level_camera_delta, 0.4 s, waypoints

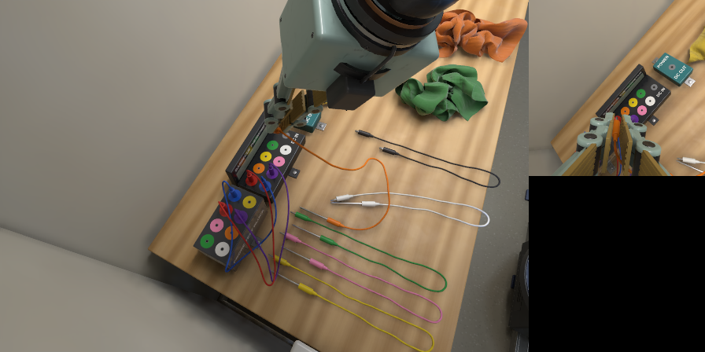R -27 360 302, -42 87 27, 91 39 14, 10. Base. Camera 615, -13 87 48, 99 14 0

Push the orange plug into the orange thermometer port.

R466498530457535493490 B500500500
